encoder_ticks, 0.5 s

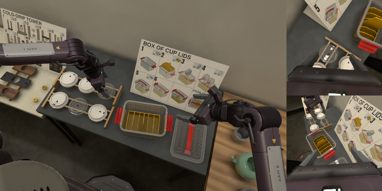R joints 60 63 -47 98 -73 18 -128, 536 -199 256, 22 67 -71, 95 -31 0, 110. L joints 111 44 -126 97 -50 14 -93, 549 183 143, 15 -25 -96, -85 -53 0, 104. Torso joints 747. Base. Camera 150 -119 944, 46 13 -88, 37 -93 6
2730,2761,1518,3166,1216,2252,597,110,3307,2543,619,3151,1478,2203,987,104,747,0,0,2048

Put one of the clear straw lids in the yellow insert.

2731,2761,1519,3167,1215,2253,598,110,3268,2573,606,3071,1498,2269,758,104,747,0,0,2048
